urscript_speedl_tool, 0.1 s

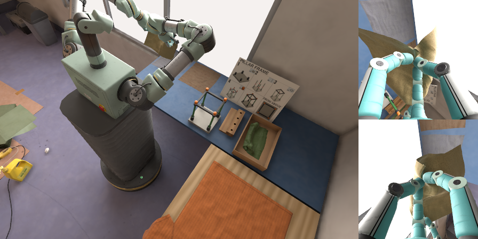R 8 692 1010, 37 72 59, -85 52 -10, 9, tips 0 4 145, 15 9 145, -14 8 144. L -109 692 1120, 48 72 50, 7 -60 80, 7, tips 0 -1 146, 14 -10 145, -14 -10 145. Base. Camera 1875, 6 85 53, 100 -7 0

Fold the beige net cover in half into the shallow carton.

speedl(in_tool([-0.004, -0.003, -0.003, 0.00, 0.00, 0.00]), a=5) # right
rq_move(243) # right
set_thumb([0.000, 0.000, 0.000]) # right
set_index([0.000, 0.000, 0.000]) # right
set_middle([0.000, 0.000, 0.000]) # right
speedl(in_tool([0.000, 0.000, 0.000, 0.00, 0.00, 0.00]), a=5) # left
rq_move(247) # left
set_thumb([0.000, 0.000, 0.000]) # left
set_index([0.000, 0.000, 0.000]) # left
set_middle([0.000, 0.000, 0.000]) # left
set_base([0.000, 0.000, 0.00])
